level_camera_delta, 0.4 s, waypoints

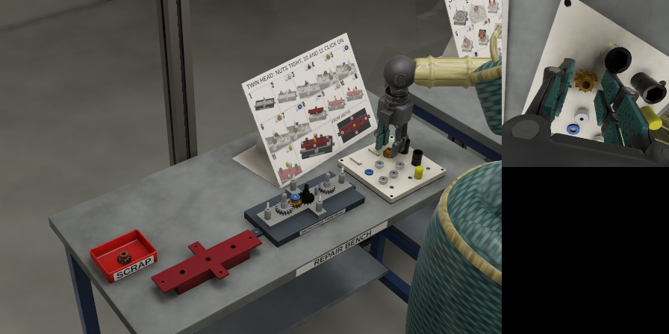R 387 1155 1627, 1 100 0, 73 0 -69, 38. Base. Camera 1211, 0 60 80, 100 0 0

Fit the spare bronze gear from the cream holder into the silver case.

R500503499500500500500 B500500500
